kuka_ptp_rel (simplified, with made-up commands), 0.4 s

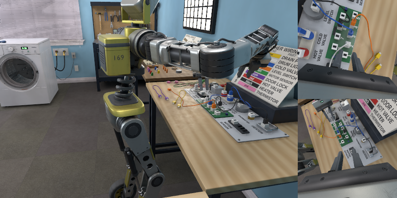R joints 99 86 -89 108 118 -73 -44, 415 -321 273, 25 52 -81, 90 -44 0, 28. L joints 74 24 -86 82 96 -66 -46, 467 -2 96, -10 -45 -89, -99 16 2, 28. Torso joints 456. Base. Camera -287 -957 515, 35 85 -39, 92 -38 0

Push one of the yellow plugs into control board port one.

R: PTP_REL {A1 0.14, A2 -0.04, A3 0.12, A4 -0.12, A5 0.09, A6 -0.25, A7 0.05}
L: PTP_REL {A1 4.93, A2 2.29, A3 2.37, A4 3.91, A5 7.74, A6 -5.92, A7 30.08}
SET_torso({t1 -1.6})
